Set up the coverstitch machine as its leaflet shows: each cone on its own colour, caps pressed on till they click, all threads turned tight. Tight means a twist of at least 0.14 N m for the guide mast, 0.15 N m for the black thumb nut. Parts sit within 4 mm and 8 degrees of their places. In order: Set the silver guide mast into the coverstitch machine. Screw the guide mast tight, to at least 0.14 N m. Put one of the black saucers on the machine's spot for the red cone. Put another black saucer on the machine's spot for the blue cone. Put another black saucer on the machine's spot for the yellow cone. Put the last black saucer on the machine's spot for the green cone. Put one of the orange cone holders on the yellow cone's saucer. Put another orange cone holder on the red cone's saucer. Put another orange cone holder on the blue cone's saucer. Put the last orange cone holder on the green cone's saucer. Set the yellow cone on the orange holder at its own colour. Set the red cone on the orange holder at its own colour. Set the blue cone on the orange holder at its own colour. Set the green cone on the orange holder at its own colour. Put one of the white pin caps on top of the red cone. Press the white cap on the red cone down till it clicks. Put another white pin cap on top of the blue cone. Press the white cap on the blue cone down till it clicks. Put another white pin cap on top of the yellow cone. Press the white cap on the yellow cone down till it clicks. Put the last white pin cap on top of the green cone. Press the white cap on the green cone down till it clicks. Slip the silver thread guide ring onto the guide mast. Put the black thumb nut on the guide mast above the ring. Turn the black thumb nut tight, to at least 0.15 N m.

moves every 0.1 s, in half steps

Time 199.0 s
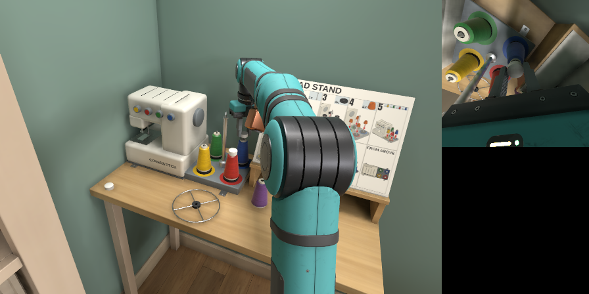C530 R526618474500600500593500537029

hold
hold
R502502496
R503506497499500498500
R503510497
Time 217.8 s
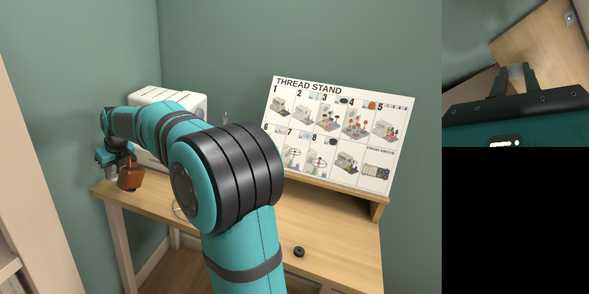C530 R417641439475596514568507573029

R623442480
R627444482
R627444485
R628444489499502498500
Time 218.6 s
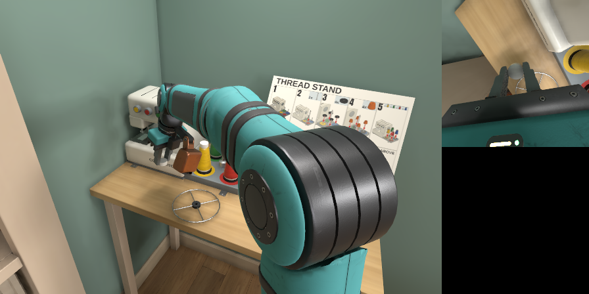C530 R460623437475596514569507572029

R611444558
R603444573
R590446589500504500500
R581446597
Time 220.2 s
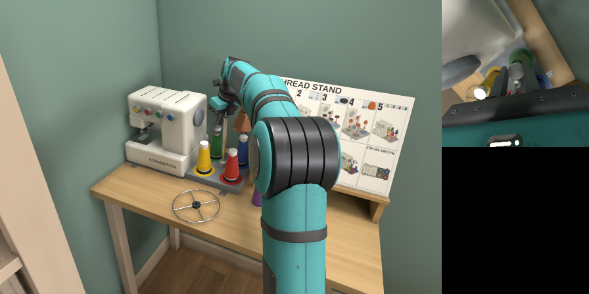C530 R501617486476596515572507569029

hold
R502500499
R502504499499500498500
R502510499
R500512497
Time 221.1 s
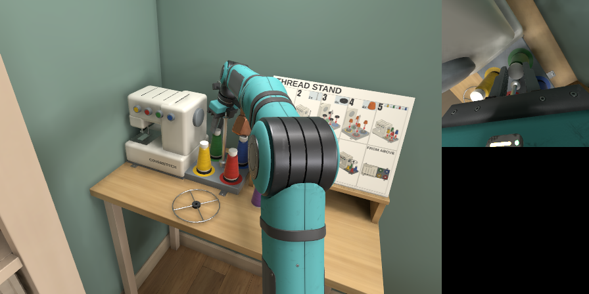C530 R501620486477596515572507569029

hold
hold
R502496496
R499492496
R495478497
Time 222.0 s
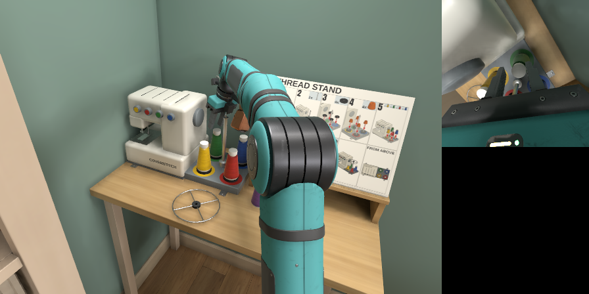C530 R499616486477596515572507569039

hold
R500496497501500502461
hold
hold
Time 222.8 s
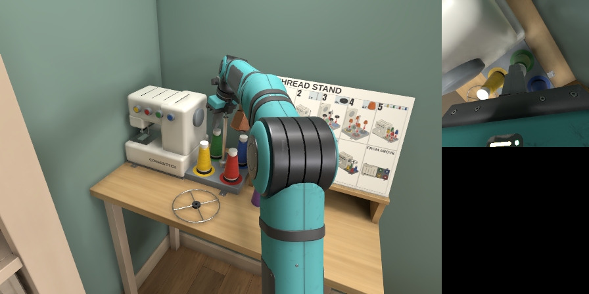C530 R499616486476596515572507569000

R500524497
R500524497
R500528497
R500532497499500498500
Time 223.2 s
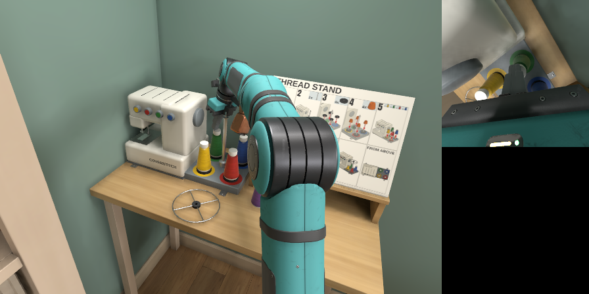C530 R499618486476596516572507569000

R502532499
hold
hold
R500496497
R499460493
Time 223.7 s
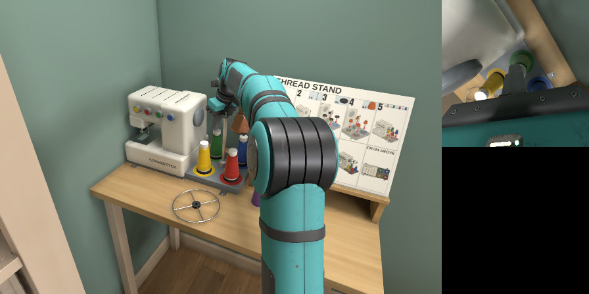C530 R499618486476596515572507569000

R495424470496494495500
R490398440495488491540
R483422401493478485540
R478468376490472479531
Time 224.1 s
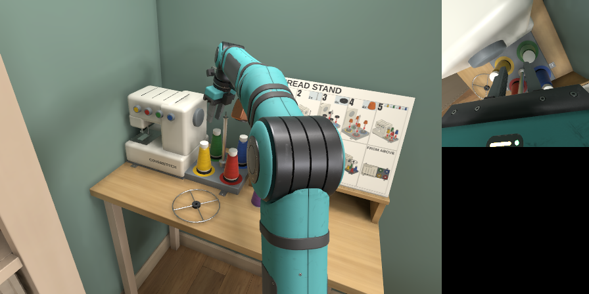C530 R497605475481598510567505574040

R474508363489466478500
R474528361490464477500
R477546366492466478500
R477560372494472481500
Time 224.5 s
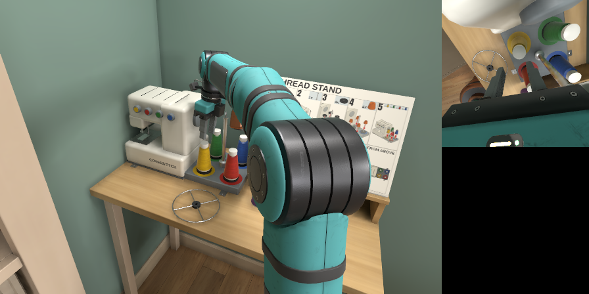C530 R493610452493600503551501586041

R479570378495478485500
R477578382496482490500
R482590397496488493500
R484604411499492496500
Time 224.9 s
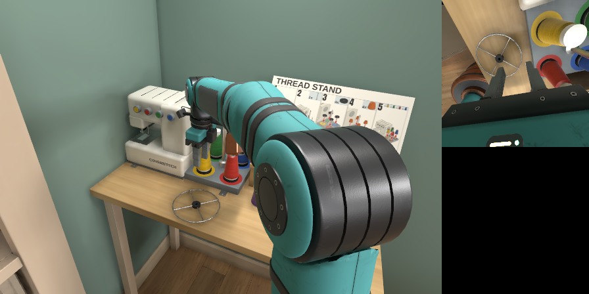C530 R489625433499600500542500591041

R488618425499496498500
R489620433499496498500
R490608443
R492586454
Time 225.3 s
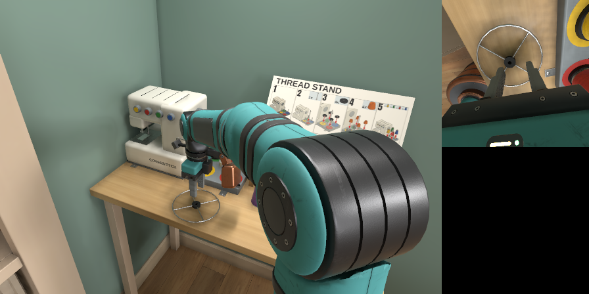C530 R487645423500600500540500592041

R495552470
R500524484
R500504494
hold
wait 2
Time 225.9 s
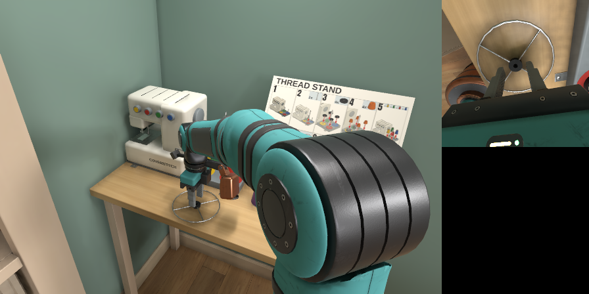C530 R487650420500600500540500592041

R502508499
R502520499500498500500
R502526499
R500524497
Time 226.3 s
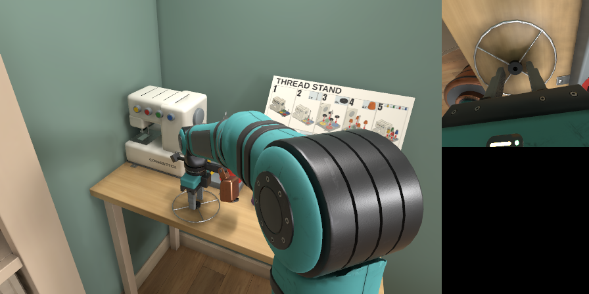C530 R487654420500600500539500592041

R502514496
hold
hold
hold
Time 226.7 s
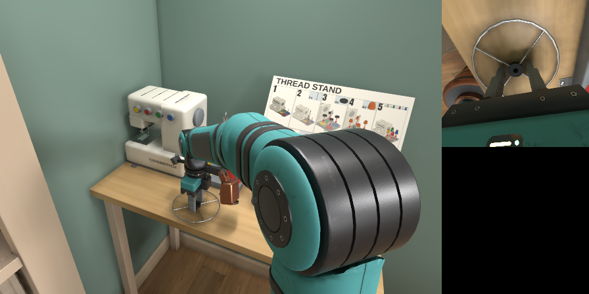C530 R487655420500600500539500592041

R500496500500500500480
hold
hold
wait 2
R500498497501500502492
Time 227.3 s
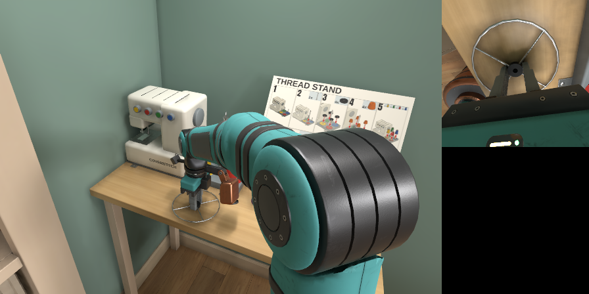C530 R487655420500600500539500592028

hold
hold
hold
R502478499
R503454500
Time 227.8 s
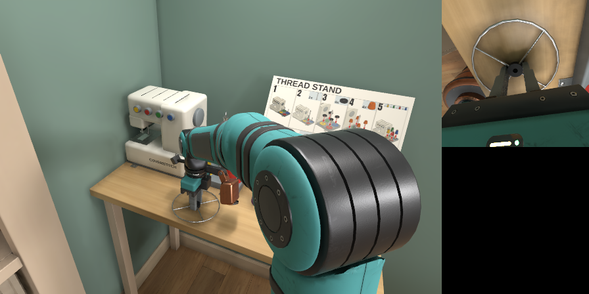C530 R487655420500600500539500592028

R508416509
R511390519
R515372527
R518366532
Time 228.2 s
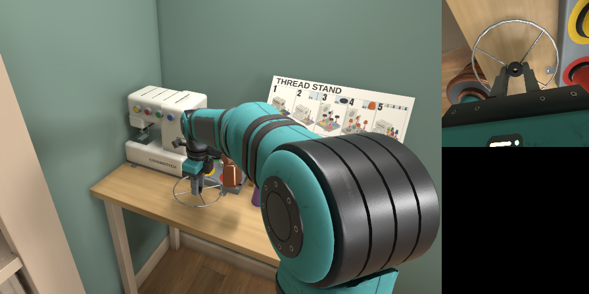C530 R488639423500600500539500592028

R519366537
R520366541
R522370547
R523370548
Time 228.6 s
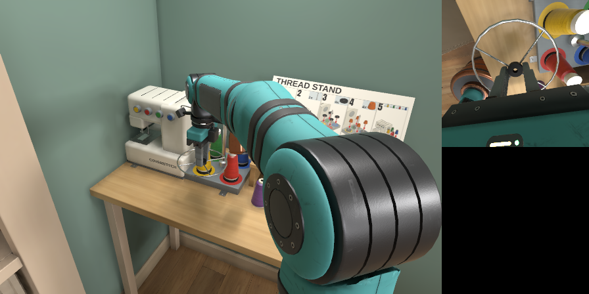C530 R491616430500600500539500592028

R525372550
R527372553
R534382563
R538394578
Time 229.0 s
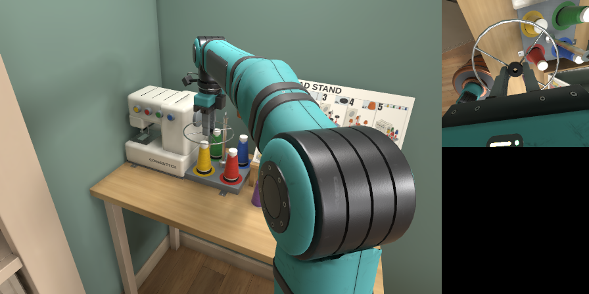C530 R496595440500600500539500592028

R543406590500502500500
R547420597
R549456603
R551498601
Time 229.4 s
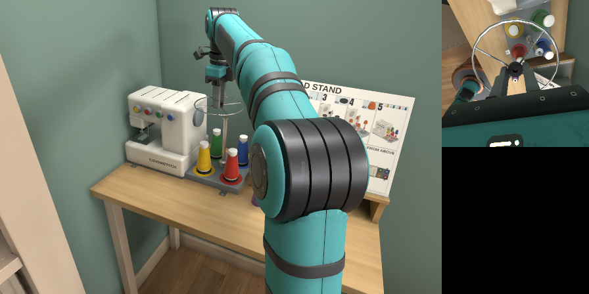C530 R503581456500600499540501592028

R540538579
R526558549
R511544519
R504522505
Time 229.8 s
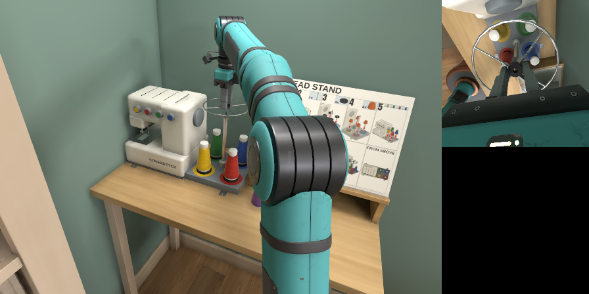C530 R508589467500600499540501592028

hold
hold
hold
R502500496500492500500
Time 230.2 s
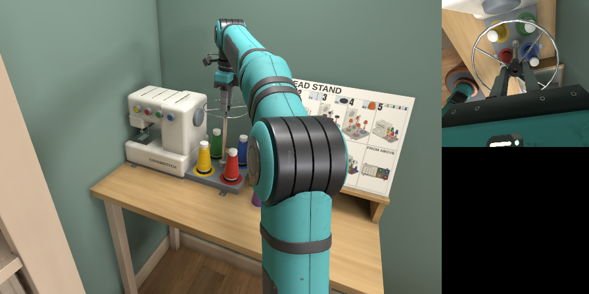C530 R508590467500600500540500592028

R502504496500486500500
R503510497500486500500
R503516497
R502522496
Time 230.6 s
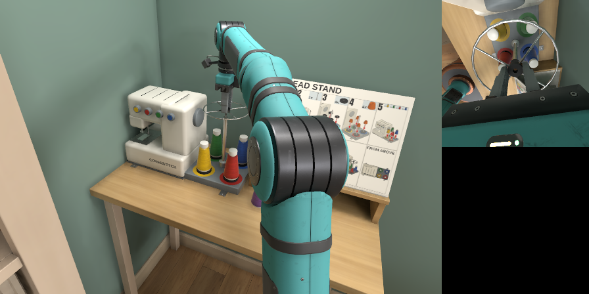C530 R509592467500600500534500594028

R502524496
R500522497
R500520497
hold
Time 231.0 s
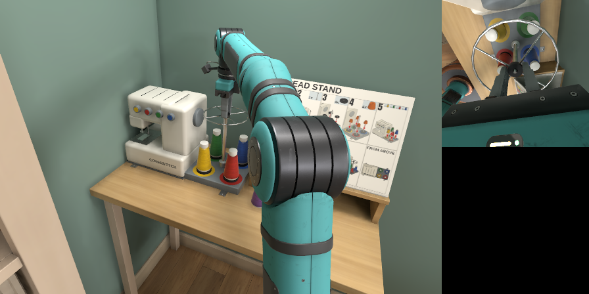C530 R509596467500600499533501594028

hold
hold
R502498499500500500510
R502498499500500500509
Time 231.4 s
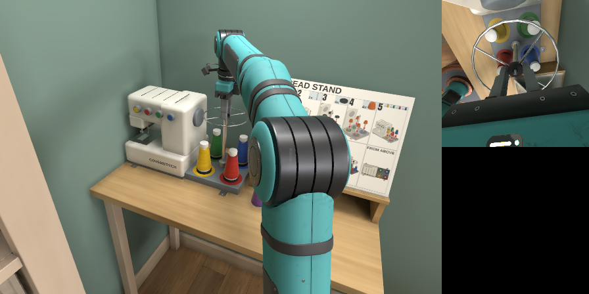C530 R509597467500600500533500594037

hold
hold
R502492496
R502468496
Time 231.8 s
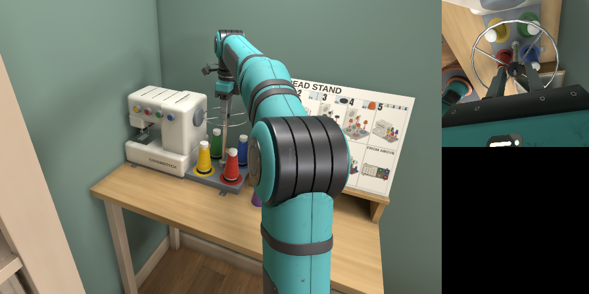C530 R509597467500600499533501594037

R505440490
R518420466500492500500
R536420437500484500504
R550454409500476500500
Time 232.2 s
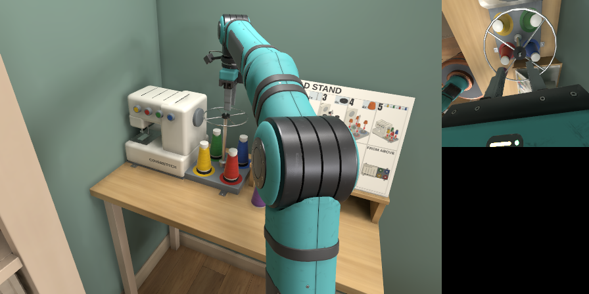C530 R512585461500600500528500596041

R559500394501472502500
R562540388500468500500
R563560387500464500500
R562568391500462500500
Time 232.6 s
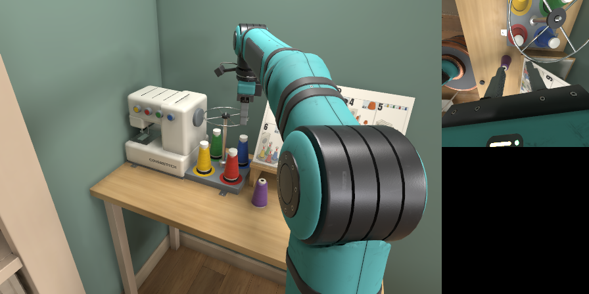C530 R523591443500600500509500600041

R559574394500460500500
R557578395502458499500
R557580395502456499500
R557580395502454499500
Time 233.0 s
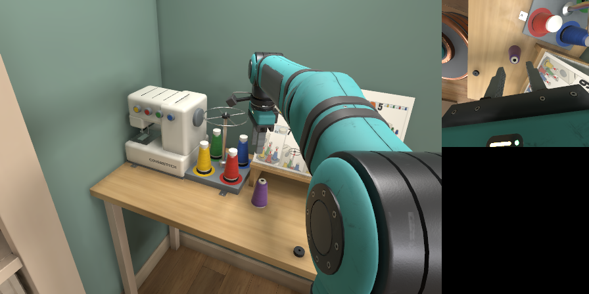C530 R532605425499600500484500599041

R557580398499454498500
R557582398499456498500
R555582399500458500500
R557582398500460500500
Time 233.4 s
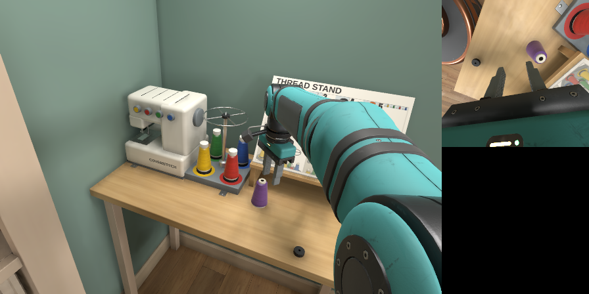C530 R542620408499600500458500591041

R557582398502462499500
R557582398502466499500
R557582398502468499500
R557582398500470500500
